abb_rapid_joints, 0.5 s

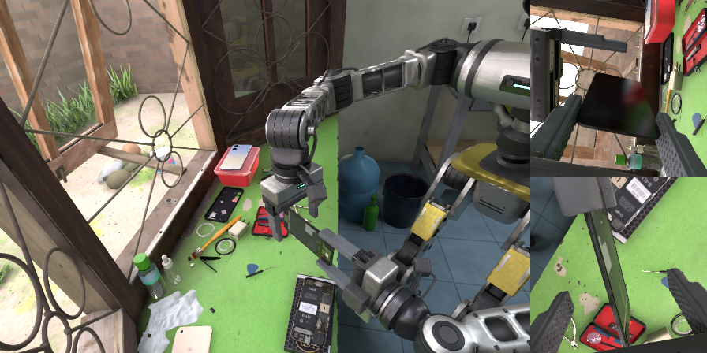R joints 85 21 -73 58 -100 99 -58, 577 -154 175, 0 4 -100, 100 6 0, 86. L joints 56 11 -55 49 140 -57 -10, 572 -73 167, 7 -100 -1, 8 1 -100, 66. Torso joints 367. Camera 807 162 586, -39 -71 -59, -83 54 -10
T_ROB_R: MoveAbsJ [84.6,21.0,-73.4,58.1,-100.2,98.6,-58.0], vmax, fine, tool0;
T_ROB_R: g_MoveTo 86.1;
T_ROB_L: MoveAbsJ [55.6,10.5,-54.8,48.6,139.7,-57.3,-9.6], vmax, fine, tool0;
T_ROB_L: g_MoveTo 66.1;
Set_torso [366.7];

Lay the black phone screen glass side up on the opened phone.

T_ROB_R: MoveAbsJ [84.3,21.5,-72.7,58.2,-99.6,98.2,-58.4], vmax, fine, tool0;
T_ROB_L: MoveAbsJ [55.5,10.5,-55.0,48.5,140.4,-57.2,52.9], vmax, fine, tool0;
T_ROB_L: g_MoveTo 60.0;
